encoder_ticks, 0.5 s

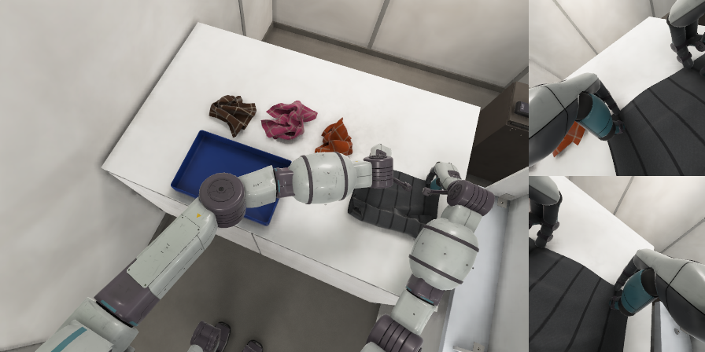R joints 77 26 -12 63 34 -72 -9, 958 -413 827, -1 0 -100, 99 13 0, 8, tips 21 38 153, 24 77 154, 9 56 90. L joints 106 -4 -86 51 43 -69 68, 931 -213 826, -1 0 -100, -100 -8 1, 8, tips 22 -38 153, 24 -77 154, 8 -56 89. Torso joints 405. Base. Camera 404 -83 1847, 30 20 -93, 45 -89 -4
2926,2348,1911,2766,2437,1228,1941,8,21,38,153,24,77,154,9,56,90,3254,1998,1064,2627,2538,1267,2821,8,22,-38,153,24,-77,154,8,-56,89,405,0,0,2048

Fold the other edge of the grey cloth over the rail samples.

2927,2347,1909,2759,2436,1231,1939,16,21,41,152,22,89,154,9,55,92,3253,1995,1064,2616,2540,1270,2816,12,22,-43,152,23,-84,154,9,-54,91,405,0,0,2048
